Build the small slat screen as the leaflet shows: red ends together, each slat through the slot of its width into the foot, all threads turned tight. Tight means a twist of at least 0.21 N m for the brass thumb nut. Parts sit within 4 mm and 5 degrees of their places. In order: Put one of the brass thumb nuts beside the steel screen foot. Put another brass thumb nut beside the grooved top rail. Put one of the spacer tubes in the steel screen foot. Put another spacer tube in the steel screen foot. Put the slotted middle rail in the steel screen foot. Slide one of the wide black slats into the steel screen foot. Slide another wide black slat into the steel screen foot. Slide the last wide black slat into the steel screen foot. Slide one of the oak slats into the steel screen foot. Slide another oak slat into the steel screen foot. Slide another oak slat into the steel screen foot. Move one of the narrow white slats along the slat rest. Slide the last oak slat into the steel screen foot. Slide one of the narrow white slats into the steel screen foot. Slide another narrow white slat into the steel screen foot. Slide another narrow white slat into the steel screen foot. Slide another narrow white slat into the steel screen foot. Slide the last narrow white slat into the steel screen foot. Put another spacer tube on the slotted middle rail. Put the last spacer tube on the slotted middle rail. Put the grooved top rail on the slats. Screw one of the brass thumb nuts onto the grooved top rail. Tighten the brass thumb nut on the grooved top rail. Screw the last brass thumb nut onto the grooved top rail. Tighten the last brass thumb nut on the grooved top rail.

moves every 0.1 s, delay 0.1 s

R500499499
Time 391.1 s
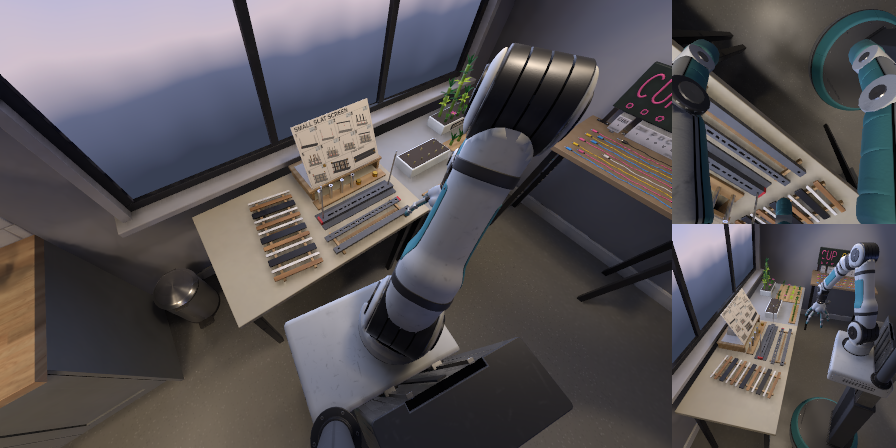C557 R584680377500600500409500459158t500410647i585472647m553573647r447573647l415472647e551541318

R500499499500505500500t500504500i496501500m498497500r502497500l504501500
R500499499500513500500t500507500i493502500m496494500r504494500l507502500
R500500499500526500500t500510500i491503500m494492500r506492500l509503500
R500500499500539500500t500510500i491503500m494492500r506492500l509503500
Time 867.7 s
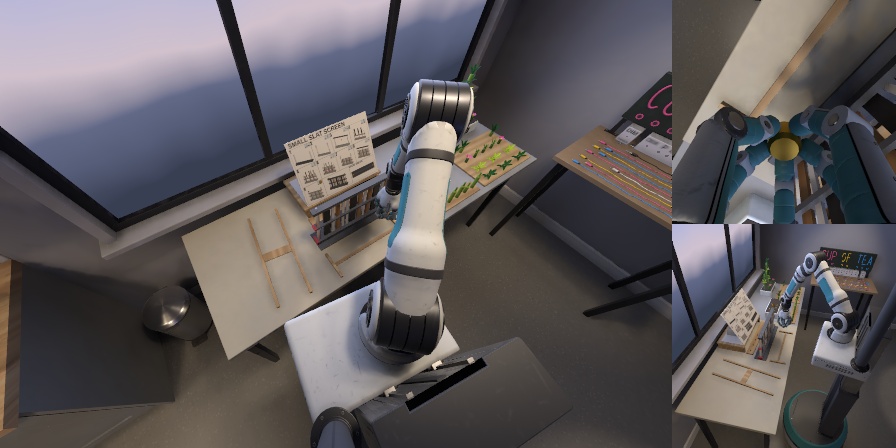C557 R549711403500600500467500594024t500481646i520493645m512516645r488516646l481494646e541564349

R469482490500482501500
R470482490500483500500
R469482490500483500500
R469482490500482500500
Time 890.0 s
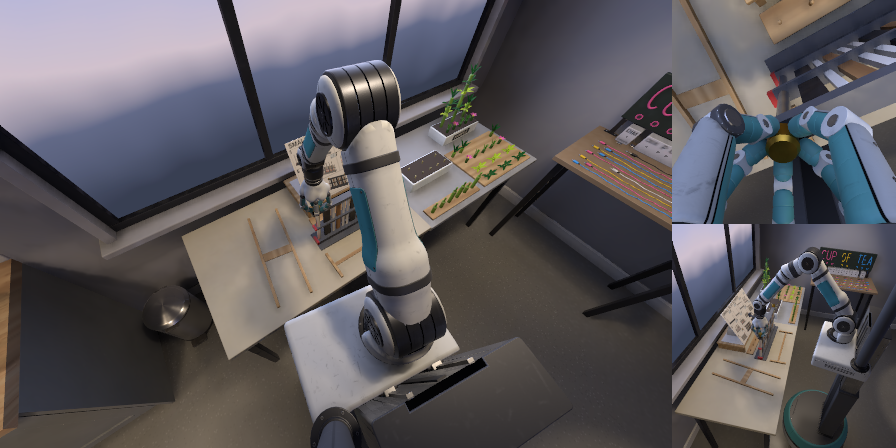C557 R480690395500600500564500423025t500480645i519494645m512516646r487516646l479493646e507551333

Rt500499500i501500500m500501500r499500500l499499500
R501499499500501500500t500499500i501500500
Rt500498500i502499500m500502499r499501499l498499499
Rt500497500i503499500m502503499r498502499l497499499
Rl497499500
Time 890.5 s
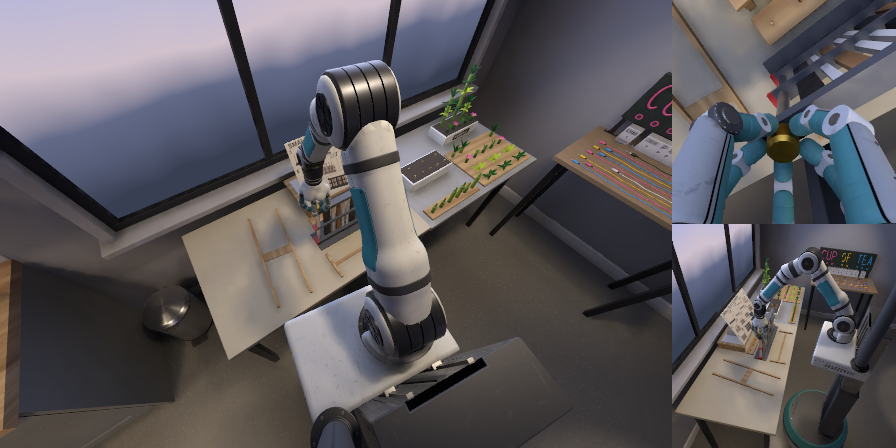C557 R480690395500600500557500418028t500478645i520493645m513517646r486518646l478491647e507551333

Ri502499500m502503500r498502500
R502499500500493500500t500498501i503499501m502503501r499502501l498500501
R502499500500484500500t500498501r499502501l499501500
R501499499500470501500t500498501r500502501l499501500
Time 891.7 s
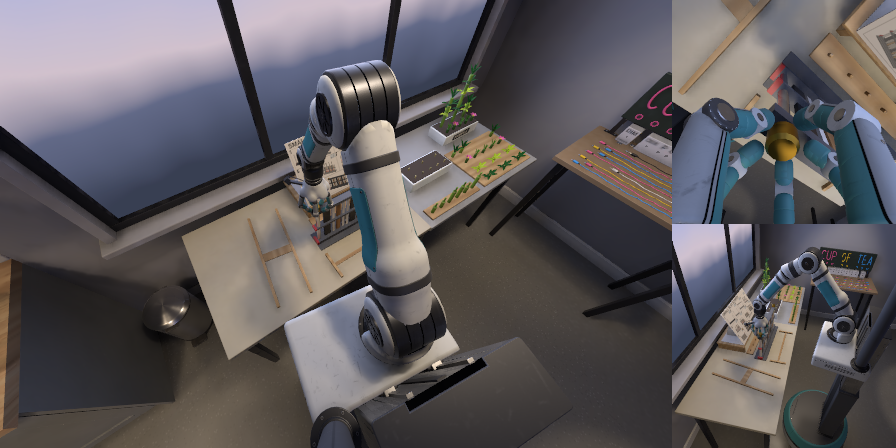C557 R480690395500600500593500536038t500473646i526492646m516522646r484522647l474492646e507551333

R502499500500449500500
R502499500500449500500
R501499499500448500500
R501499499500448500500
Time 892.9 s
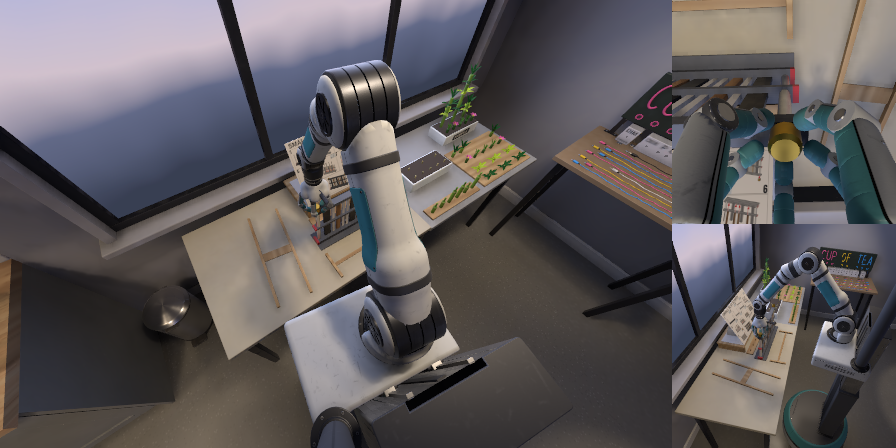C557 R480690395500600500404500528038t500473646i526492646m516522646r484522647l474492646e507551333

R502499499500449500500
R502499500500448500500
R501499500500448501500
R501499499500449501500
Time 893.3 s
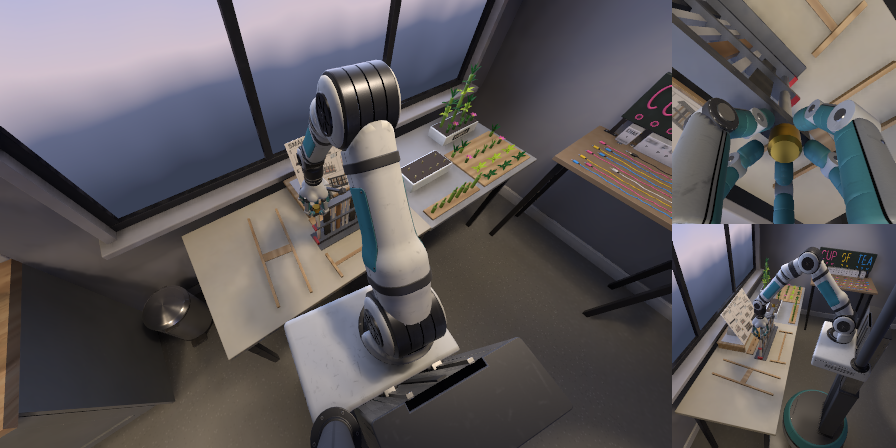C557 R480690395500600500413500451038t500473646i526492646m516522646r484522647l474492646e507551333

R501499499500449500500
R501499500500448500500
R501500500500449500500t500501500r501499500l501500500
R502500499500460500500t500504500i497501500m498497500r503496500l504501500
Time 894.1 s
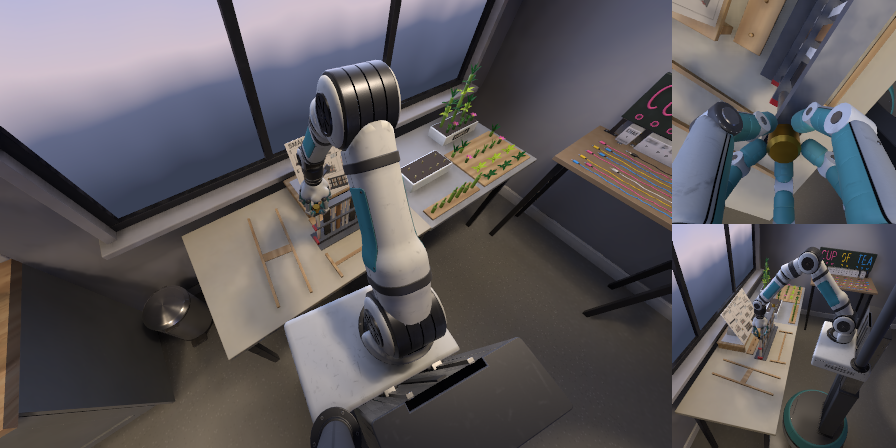C557 R480690395500600500518500402030t500477646i523493646m514519646r486519647l478493646e507551333

Rt500501500i500501500m500499500r501498499l501500500
R502499500500501501500t500503498i497501498m497496497r505494497l505501497
R502499499500507501500t500506497i493502496m494492495r508490495l509502495
R502499499500516500500t500507496i491503495m493491494r508489494l511503494
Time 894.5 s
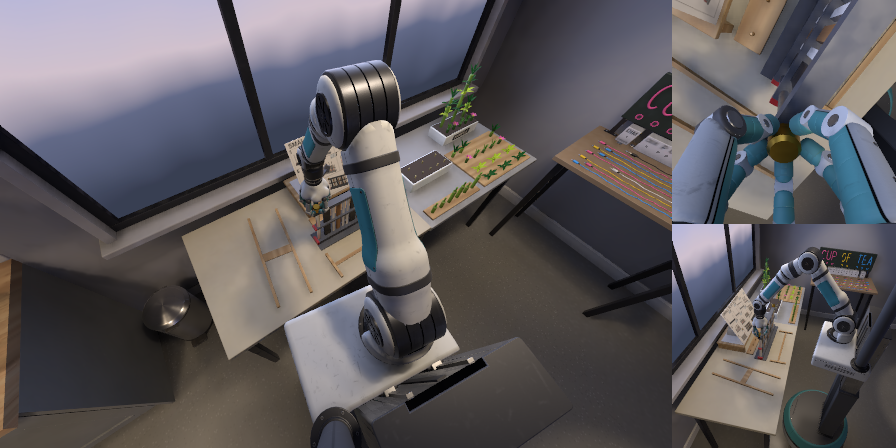C557 R480690395500600500519500402027t500480646i520494646m512517646r487518647l480494647e507551333

R501499500500530500500t500507496
R501499500500543500500
R502499500500550500500i492504496
R502499500500552500500
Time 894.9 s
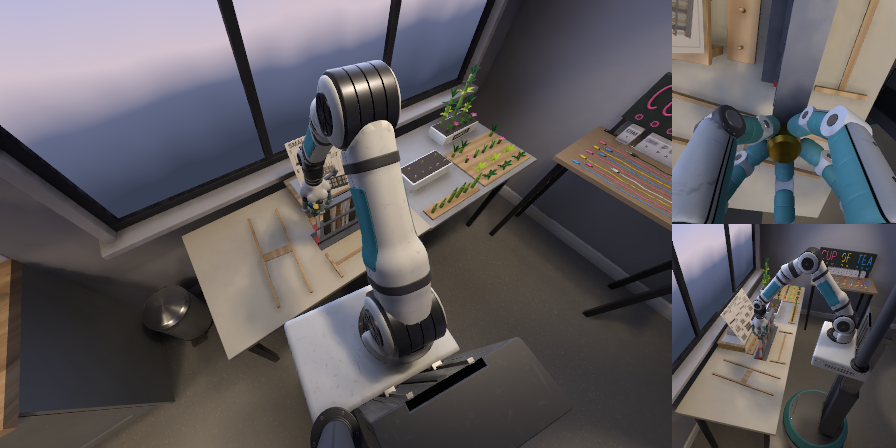C557 R480691395500600500475500403024t500480646i519493645m512516646r488517646l481494646e507551333

R502499500500552500500
R502499500500552500500
R501499500500552500500
R501498500500551500500
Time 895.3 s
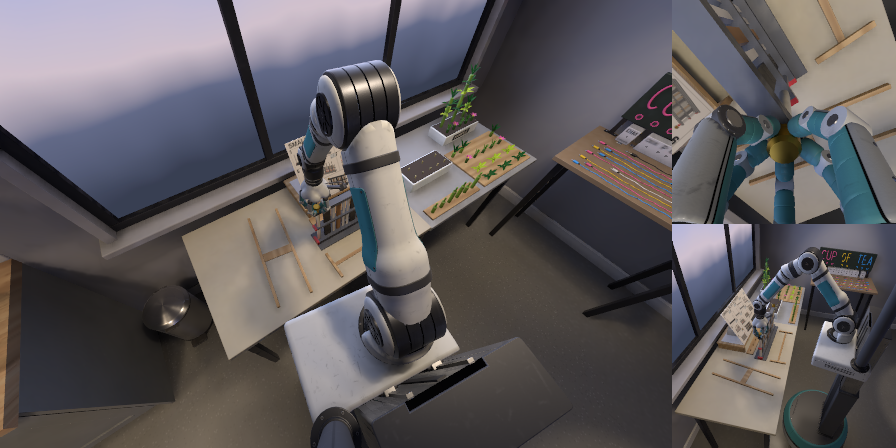C557 R480691395500600500419500442024t500480645i519494645m512516646r488517646l481494646e507551333

R502498500500551500500
R502499500500552500500i492505496m492493495r506489494l510502495
R502498500500552500500
R502498500500552500500
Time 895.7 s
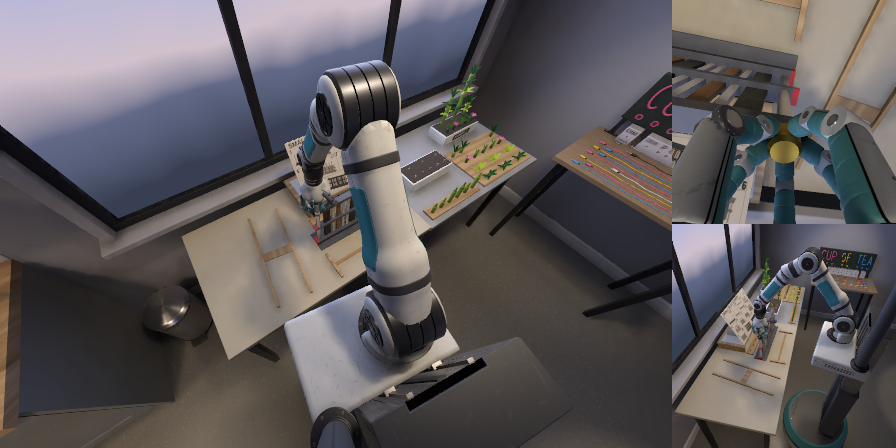C557 R480691395500600500401500517024t500480645i519494645m512516646r488517646l481494645e507551333

R502499500500552500500
R502498500500551500500
R502498500500551500500
R502498501500552500500
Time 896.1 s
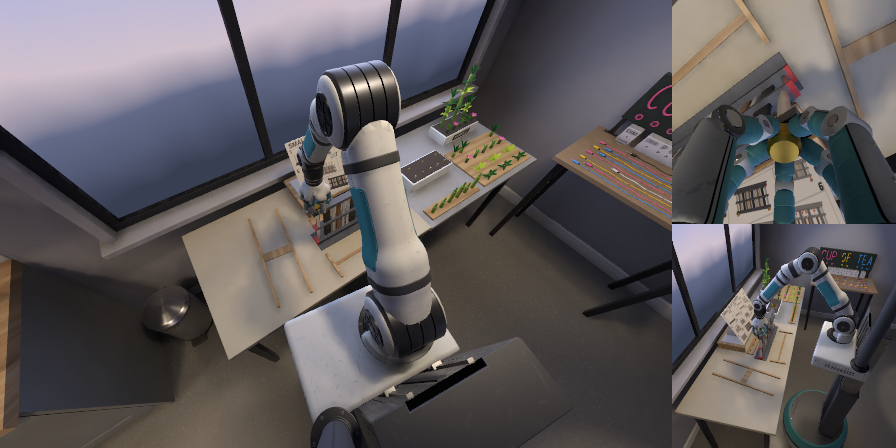C557 R480691395500600500451500587024t500480645i519494645m512516646r488517646l481494646e507551333

R502498500500552500500
R502498500500552500500i492505495r505489495l509502495
R502498500500552500500
R502498500500552500500
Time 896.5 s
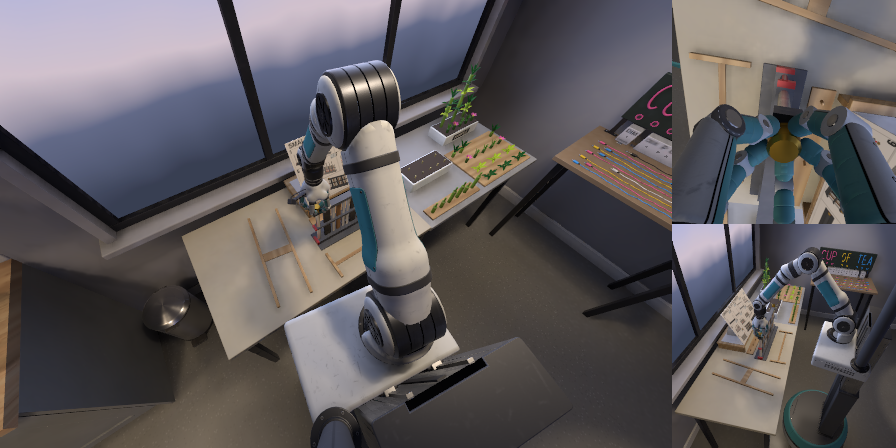C557 R480691395500600500519500598024t500480646i519494645m512516646r488517646l481494646e507551333

R502498500500551500500
R502498500500551500500
R502498500501552500500
R502498500501552500500
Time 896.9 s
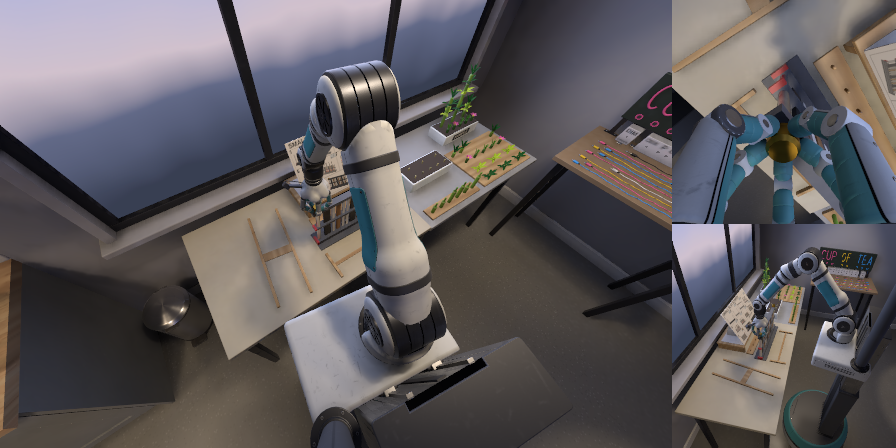C557 R480691395500600500588500547024t500480646i519494645m511516645r487516646l481493646e507551333

R502498499500552500500
R502498500500552500500m494493496r507491494l510504495
R502498500500552500500
R502498500500550500500t500507497i494504497m495494496r506492495l509504496
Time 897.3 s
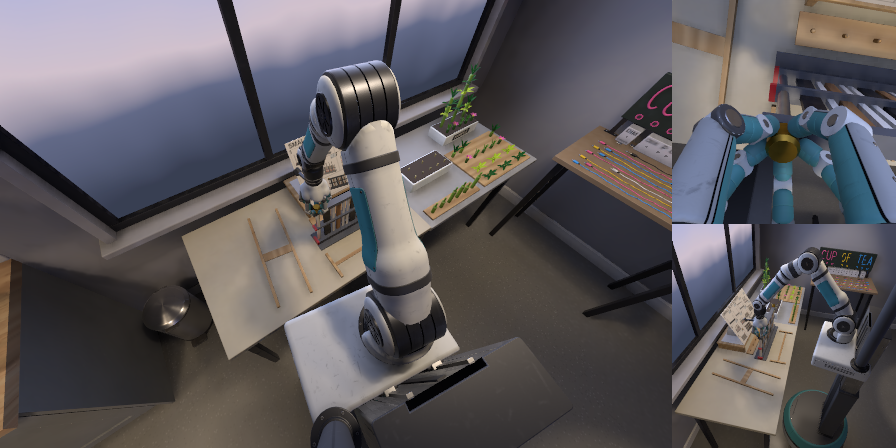C557 R480691395500600500595500469024t500480646i518494645m511516645r487516646l481493646e507551333

R502498500500540500500t500503499i497502499m498497498r502496498l504501498
R501498500501527500500t500499500i501500500m500500499r500499500l500499500
R501499500501514500500m500501500r499500500l500499500
R501499499500505500500t500499500l500499500
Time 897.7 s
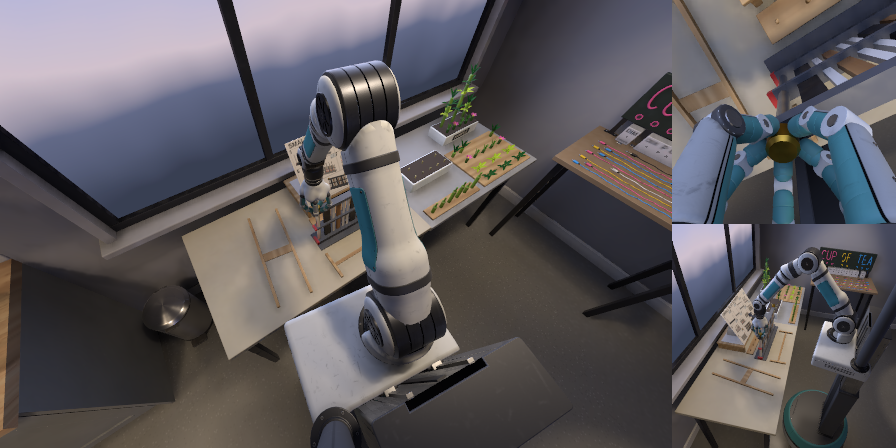C557 R480691395500600500561500421026t500479646i519494645m512516646r486517647l480493646e507551333

Rt500499500i501500500m500501500r499500500l499499500
Rt500497500i502499500m501502500r499501500l498499500
Rt500496500i504499500m502503500r498503500l496498500
Rt500497500i503499500l497499500
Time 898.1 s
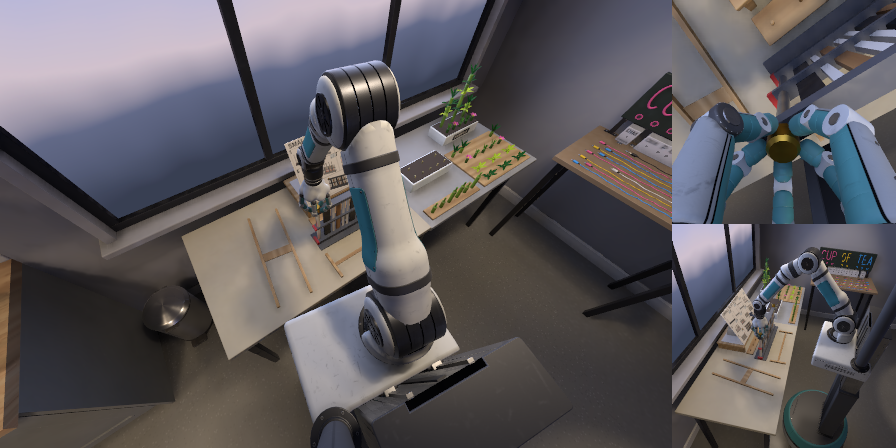C557 R480691395500600500557500418029t500477646i520493645m512518646r485518647l478492646e507551333

R502499499500498500500m502502500
R502499499500492500500t500499500i502499501m502502500r499502499l499500500
R501499500500482501500t500498500i502499501l499500500
R501499500500467501500r500501500l499500500
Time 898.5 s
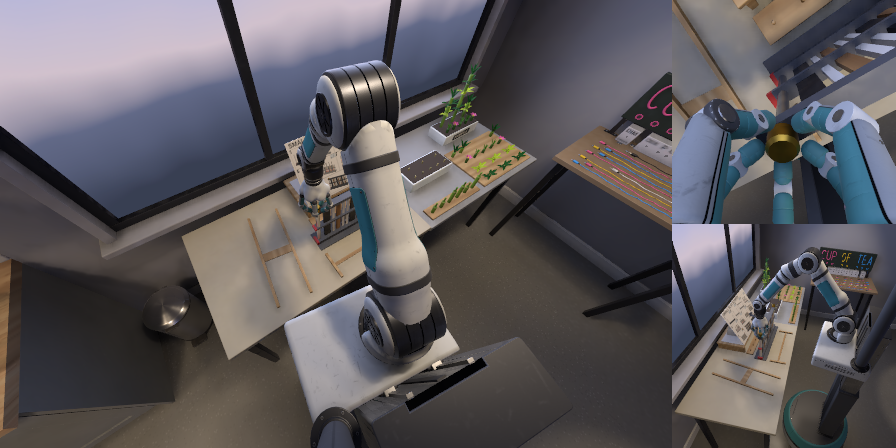C557 R480691395500600500562500421036t500474646i523492645m514521646r484521647l475491646e507551333

R501499499500455500500t500499501i502500501m501501501
R501499499500450500500
R501499499500449500500l499500500
R502499499500448500500
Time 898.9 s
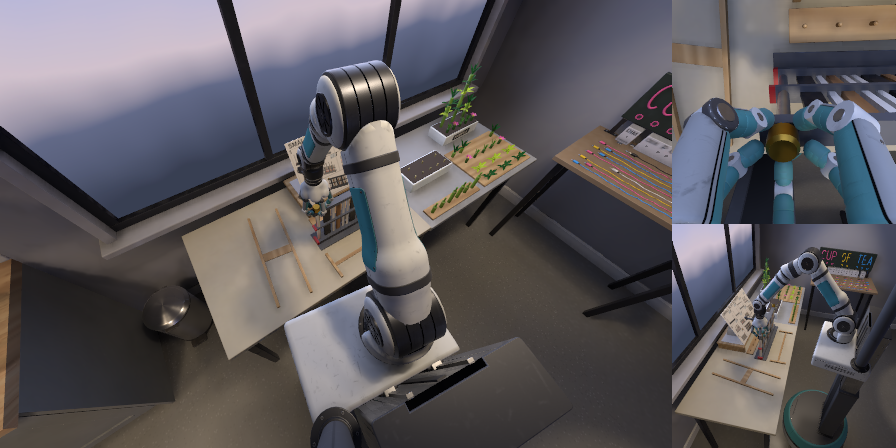C557 R480691395500600500596500472039t500472647i526492646m516522647r483522647l475491646e507551333

R502499499500448500500
R501499500500448501500
R501499500500448501500
R501500500500449500500
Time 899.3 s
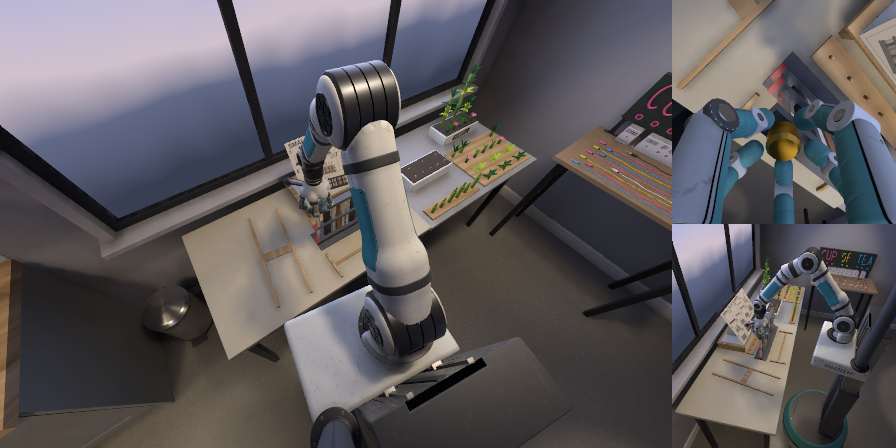C557 R480691395500600500587500549039t500473647i526492647m516522647r484522647l474491646e507551333

R501500499500449500500
R501499499500448500500
R502498499500448500500
R501499499500449500500
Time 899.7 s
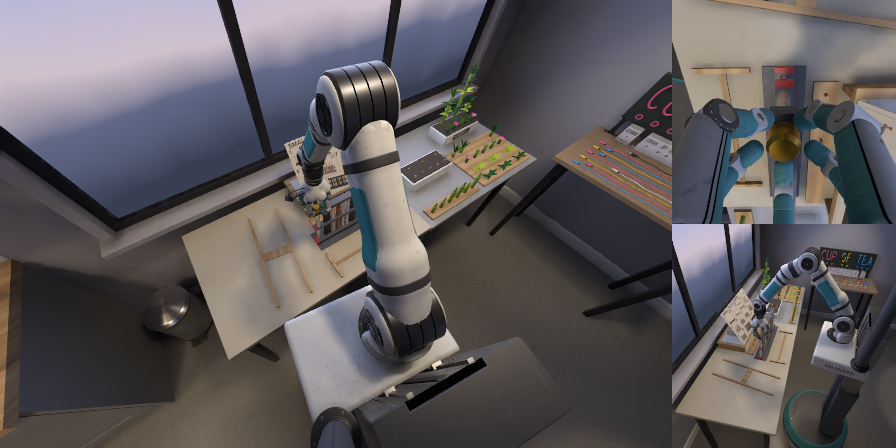C557 R480691395500600500526500597039t500473647i526492647m516522647r484522647l474491646e507551333

R501499500500449500500
R501499500500448500500
R501499499500448500500
R501499499500448500500
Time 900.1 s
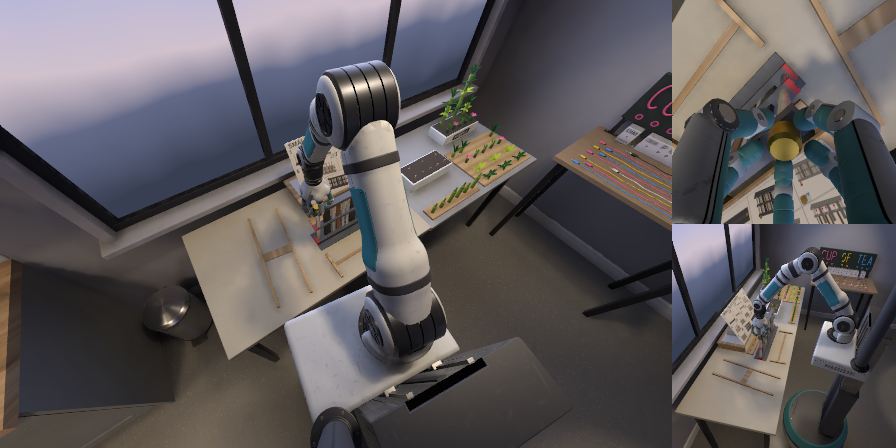C557 R480691395500600500449500586039t500473647i526492647m516522647r484522647l474491646e507551333

R501499499500448500500
R502499500500449500500
R502499500500449500500
R501500499500448500500
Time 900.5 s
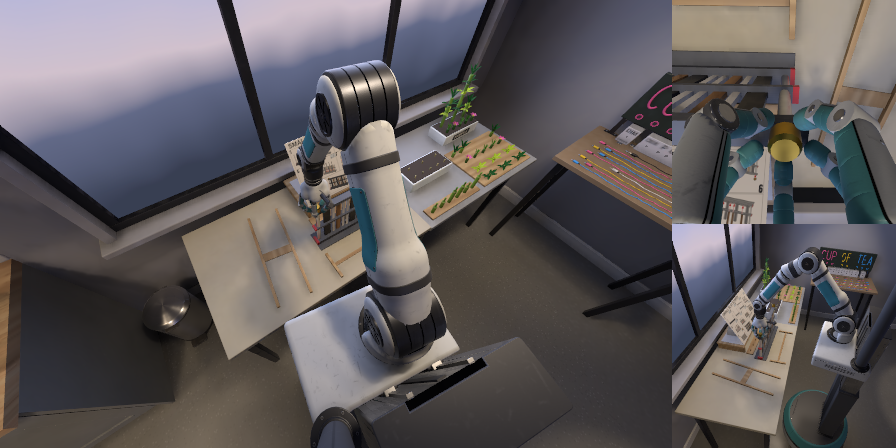C557 R480691395500600500406500533039t500473647i526492647m516522647r484522647l474491646e507551333

R501500499500448500500
R501499499500448500500
R501499499500449500500
R501499499500449500500
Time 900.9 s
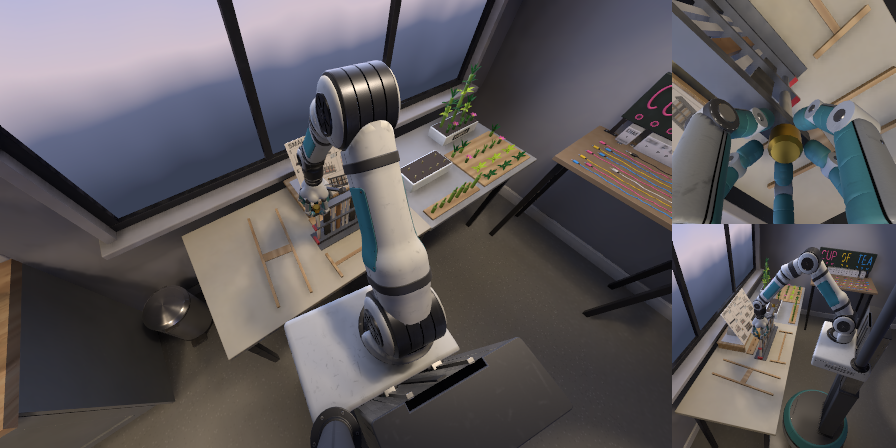C557 R480691395500600500415500447039t500473647i526492647m516522647r484522647l474491646e507551333

R501499500500448500500
R501499500500448500500
R502499499500451500500t500503500i498500500m499498500r501499500l501501500
R502499499500462501500t500506500i495501500m497495500r503496500l504502500
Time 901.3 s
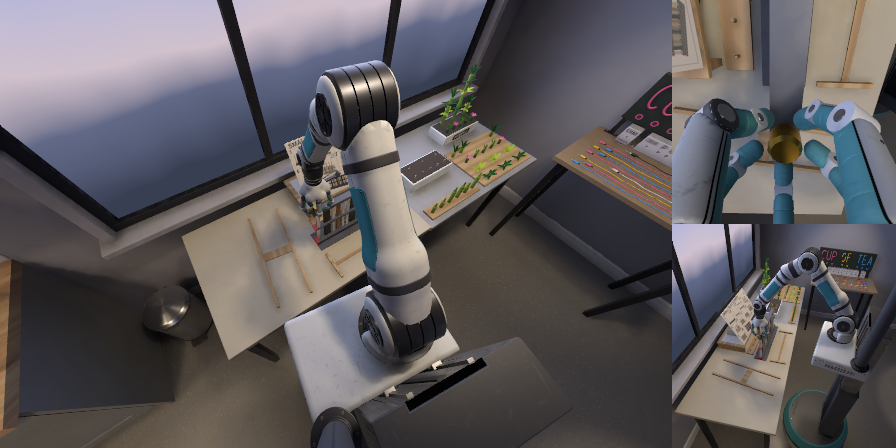C557 R480691395500600500478500402039t500473647i526492647m516522647r484522647l474491646e507551333

R501499499500476501500t500506500r503496500
R501499500500488500500t500506500i495502500m496495500r503496500l505501500
Ri496502500r503496500l505501500
R501499499t500502499i498501499m498498499r502498499l502500499
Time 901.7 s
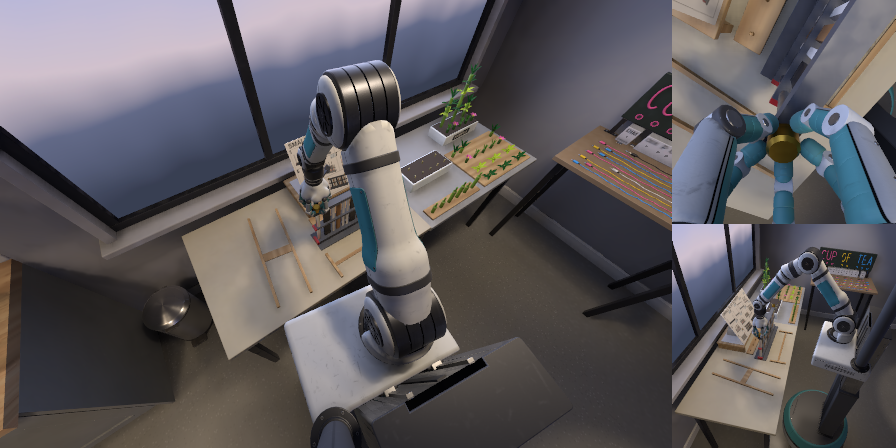C557 R480691395500600500519500402028t500479647i521493647m513518647r486518647l478493647e507551333

Rt500504497i495502497m496494496r504495496l505502497
R501500499500502500500t500506496i493502496m494492495r505493495l507503496
R501499499500509500500t500507496r505493496
R501499499500518500500t500509495i490503494m491490493r507490494l511504494
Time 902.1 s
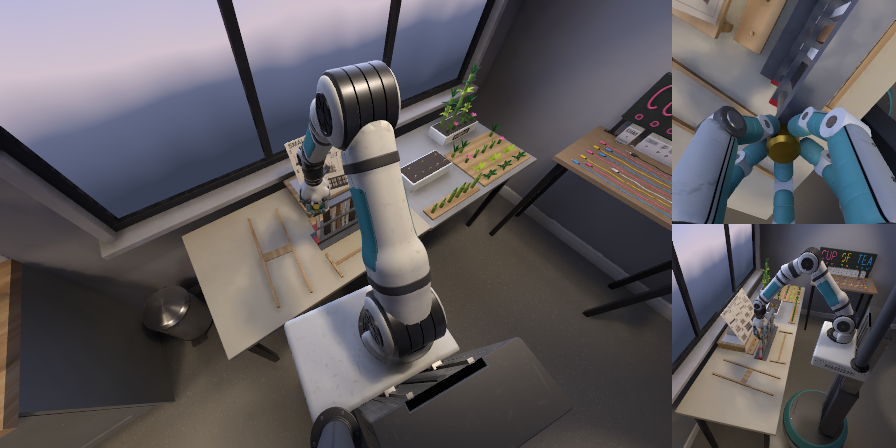C557 R480691395500600500518500402025t500480646i518494646m512516647r487517646l480493646e507551333

R501499500500532500500t500511494i488504493m490488491r509488492l513505493
R501498500500545500500i488504493m489488491
R501498500501551500500
R501498500501552500500r508487492
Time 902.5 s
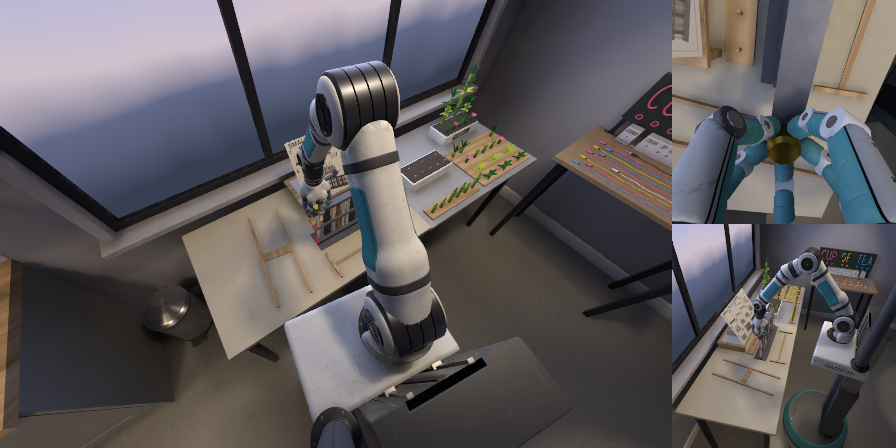C557 R480691395500600500472500404024t500481646i518494645m512516646r488517646l481494645e507551334

R501498500500552500500
R501498500500552501500
R501498500500552500500
R501498501500552500500
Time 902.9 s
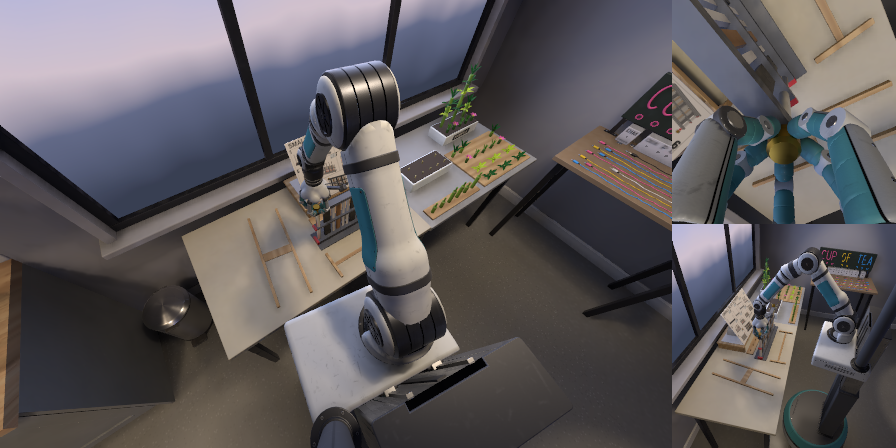C557 R480691395500600500412500453024t500481646i518494645m512516646r488517646l481494645e507551333

R501498501500551500500
R501498501501552500500
R501498501501552500500
R502498501500552500500
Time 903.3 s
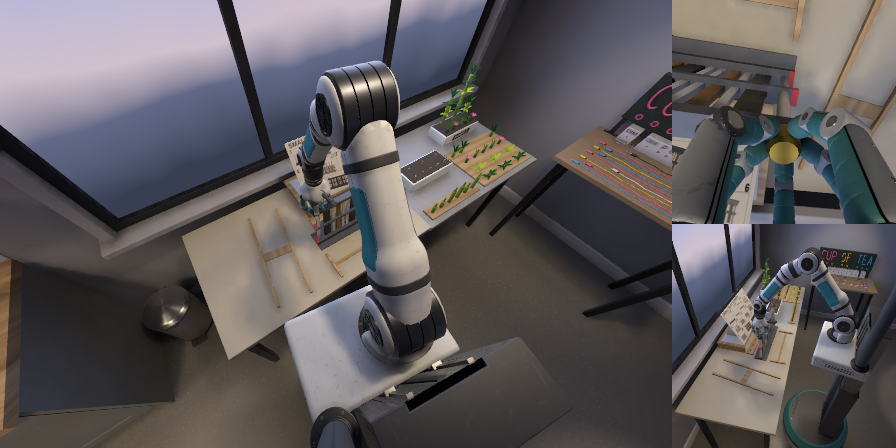C557 R480691395500600500405500531024t500481646i518494645m513515646r488516645l481494645e507551334

R502498501500552500500
R502498501500552500500
R502498501500552500500
R502498501501552500500
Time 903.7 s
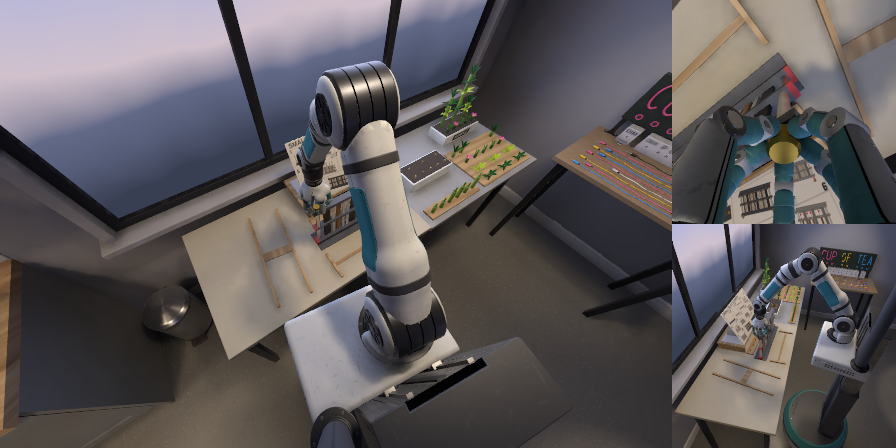C557 R480691395500600500455500589023t500481646i518494645m513515646r488516645l481493645e507551334

R502498501501551500500m488489492
R503497501500551500500
R503497501500552500500
R503498500500552500500
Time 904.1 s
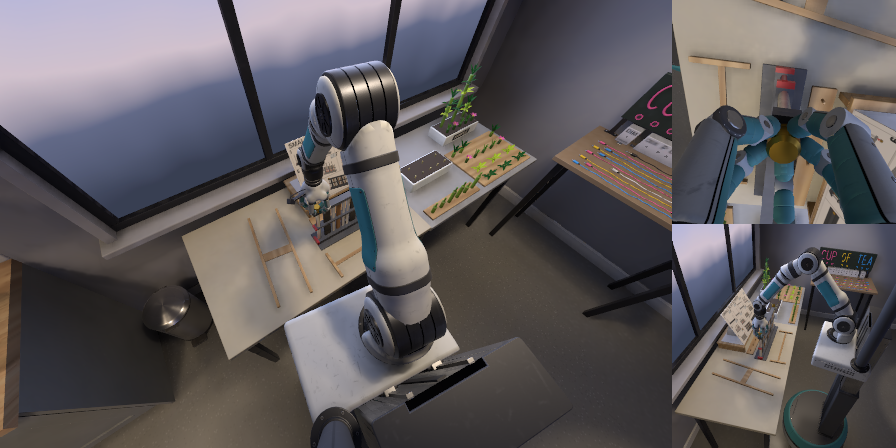C557 R480691395500600500522500597023t500481646i518494645m513515646r488516645l481493645e507551334

R503497500501552500500
R503497500500552500500
R502498500500552500500i488505494m487490491r507488493
R502497500500552500500
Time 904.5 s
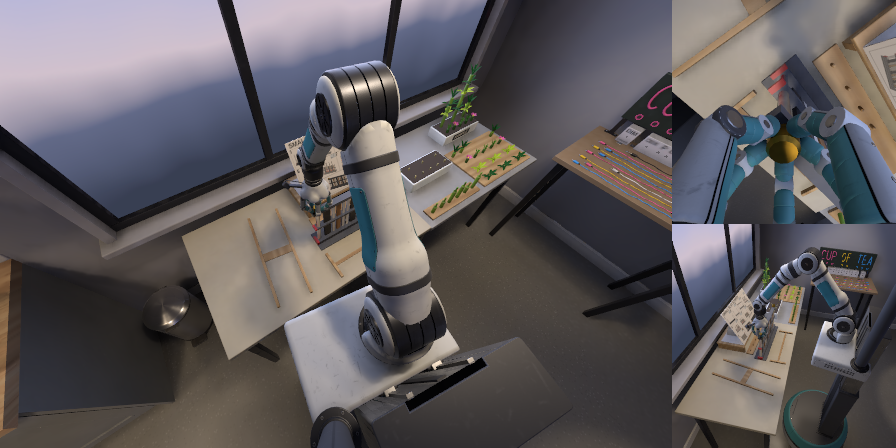C557 R480691395500600500590500543024t500480646i518493645m513515646r488516645l481493645e507551333

R502497500500552500500
R503498500500553500500i489505494m486490491l513503493
R503498499500553500500i491507494m485491491r505485492l514500493
R502497499501550500500i493512494m486493492r501483492l516496492
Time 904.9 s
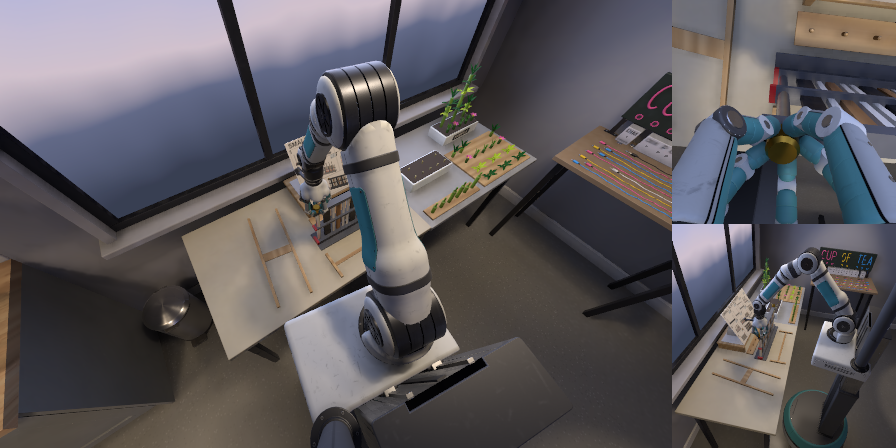C557 R480691395500600500594500466023t500481646i515490645m513513645r492518646l479498645e507551334

R501498499500538500500t501511495i494514495m486494493r499482493l517493493
R501498499500525500500i495516495r497481493l517492493
R501498499500514500500i495517495l517490493
Rt501512494m485495493r496480492l518489492
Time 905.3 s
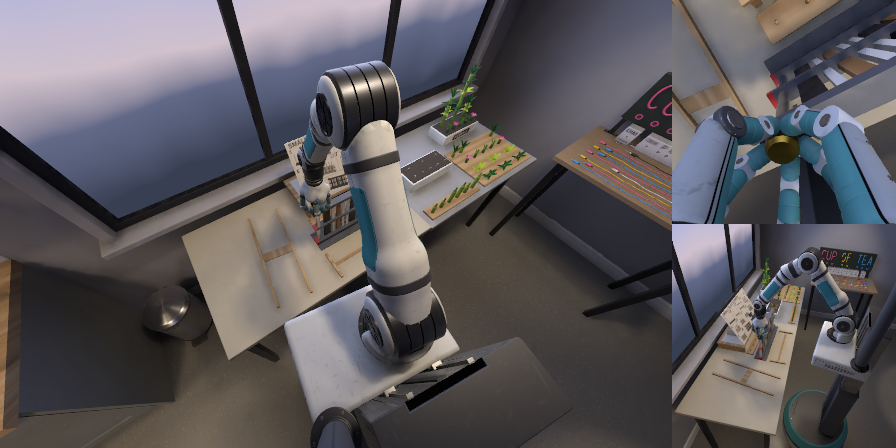C557 R480691395500600500561500420022t500481646i514489645m512513645r494519645l479499645e507551333

hold
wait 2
Rt501508495i494510495m492494495r500487494l513497494
Rt500503499i498504499m496499499r499495499l505498499
Rt500499500i501500500m500501500r499500500l499500500
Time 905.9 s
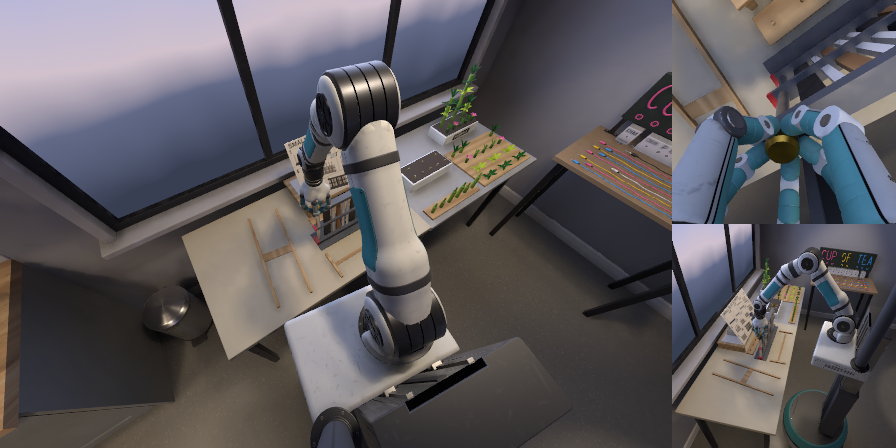C557 R480691395500600500558500419022t500481646i515489645m513513645r494519645l479498645e507551333

Rr499500500
Rt500499500i501501500m500501500r498500500l499499500
Ri501501500r498500500
Rt500497500i503500500m501503500r497501500l498498500
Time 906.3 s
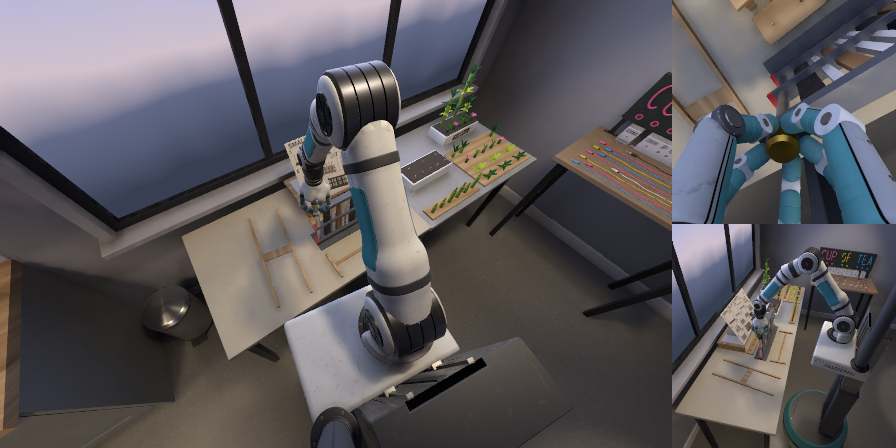C557 R480691395500600500557500418026t500479646i516487645m514514646r494521646l477498646e507551333

Rt500493500i509500500m503507500r493504500l494496500
Rt500492500i512501501m504509500r490505500l492494500
Rt500494500i510502501r492503501l495495501
Rm502505501
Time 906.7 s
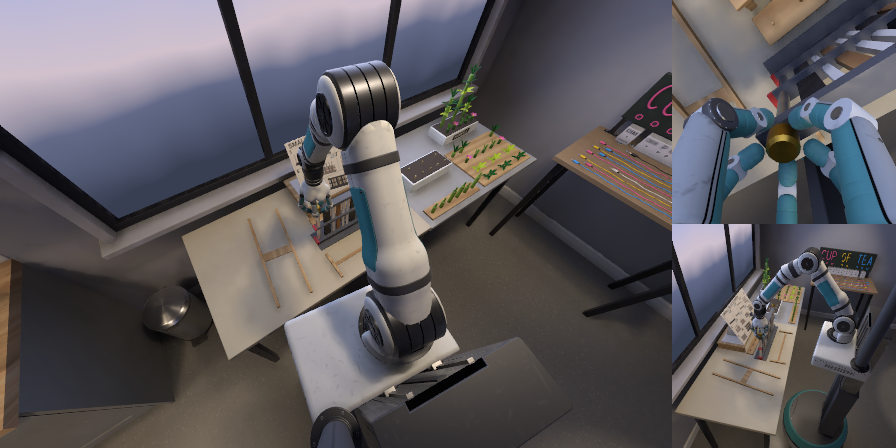C557 R480691395500600500557500418041t500471647i525488646m517521646r485525646l471493646e507551333

hold
Rt500499500r499500500l500499500
Ri501501500
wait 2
R501495500t500496500i504499500m502503500r497503500l497499500
R501490499t500493500i507498500m504506500r495506500l493497500
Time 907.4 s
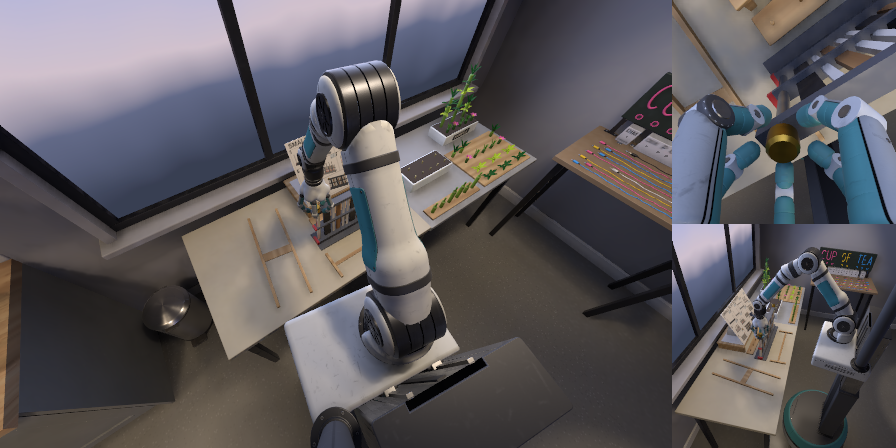C557 R480691395500600500557500418046t500469647i530491646m518525646r482525646l470491646e507551333

R503484497t500490500i509497500m506508500r494508500l491497500
R505479493t500490500i510496500m506509500r493509500l489496500
R510477486t500489500i511496500m507510500r493509500l489496500
R516479478t500489500i511496500m507510500r493509500l489496500
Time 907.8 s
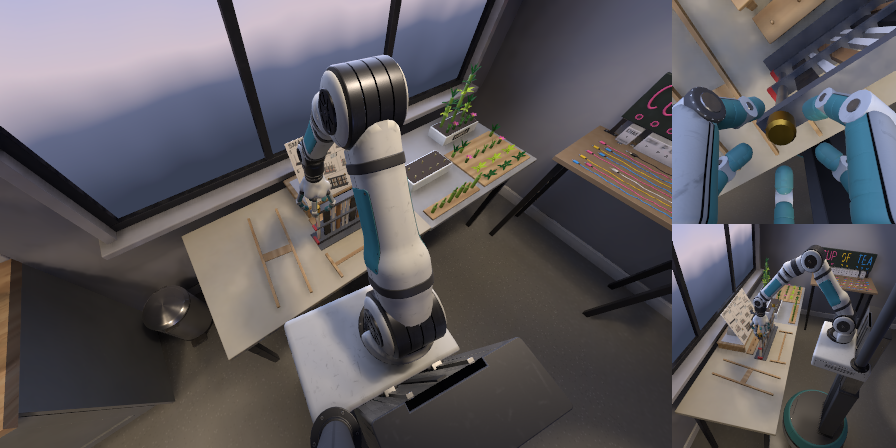C557 R481685394500600500557500418066t500459647i538488646m524532647r476533646l462488647e509547329

R519481473t500489500i511497500m507510500r493509500l489497500
R520482470t500489500i511497500m507510500r493509500l489497500
R520482470t500489500i511496500m507509500r493510500l489496500
R520482471t500489500i511496500m507509500r493510500l489496500
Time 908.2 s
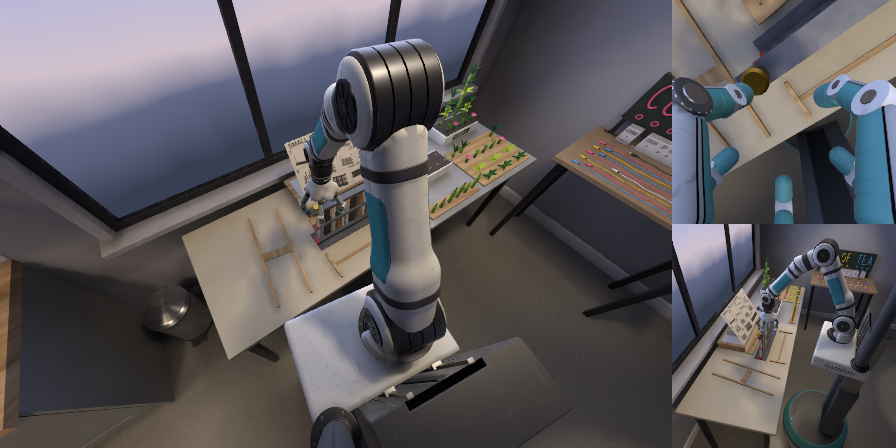C557 R488676383500600500557501418094t500445647i552483646m532544647r468544647l448483647e515539318

R520482470t500489500i511496500m507509500r493510500l489496500
R519482471t500489500i511497500m507510500r494509500l489497500
R516486477t500489500i511497500m506510500r494509500l489497500
R511491485t500490500i511497500m506509500r494509500l489497500
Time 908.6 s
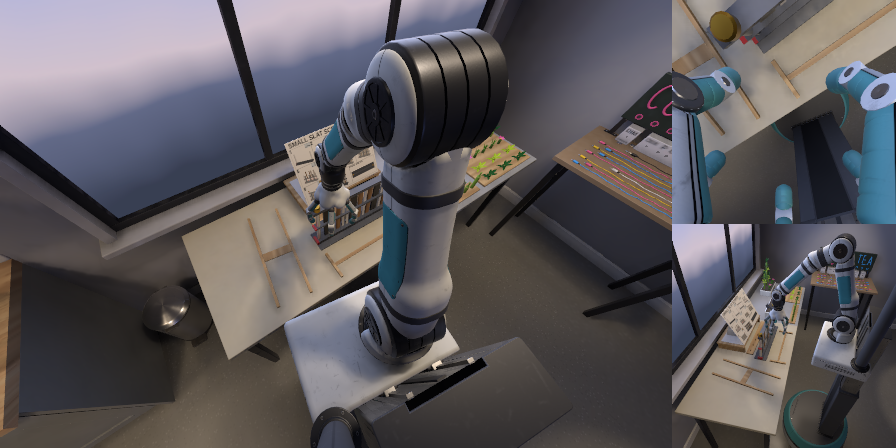C557 R497668370499600500557501418123t500430647i565479647m541556647r459556647l435479647e521532303

R506495493t500489500i511496500m506509500r493509500l489496500
Rt500490500i511496500m507509500r493509500l489496500
Rt500491500i510497500m506508500r494508500l490497500
Ri506498500
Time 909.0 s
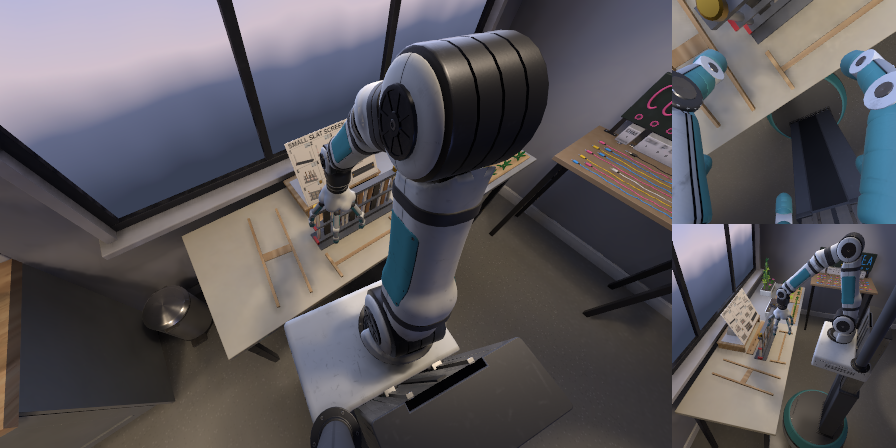C557 R500666366500600500557500418152t500416647i580474647m549568647r451568647l420474647e523531298

Rt500497500l498499500
hold
hold
hold
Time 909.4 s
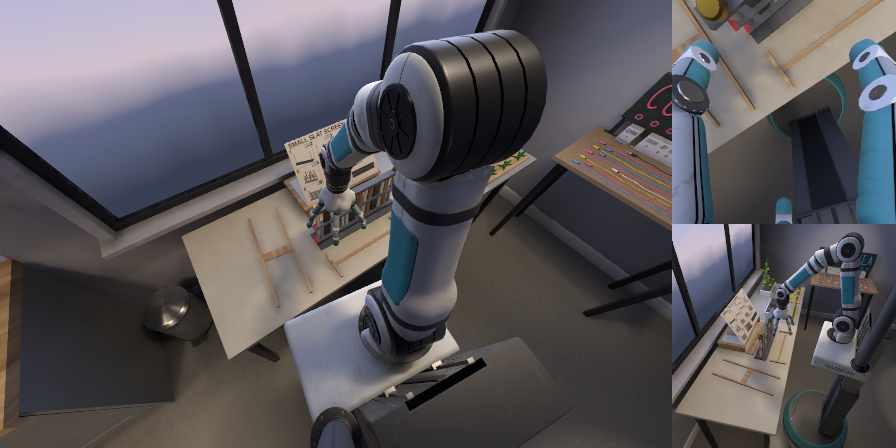C557 R499666366500600500557500418158t500410647i586472647m553573647r447573647l414472647e523531299

hold
hold
hold
hold
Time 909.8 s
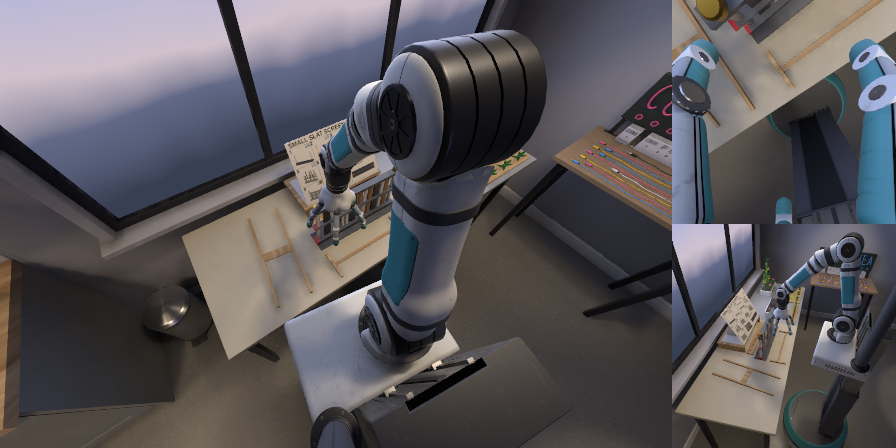C557 R499666366500600500557500418158t500410647i586472647m553573647r447572647l415472647e523531299

hold
hold
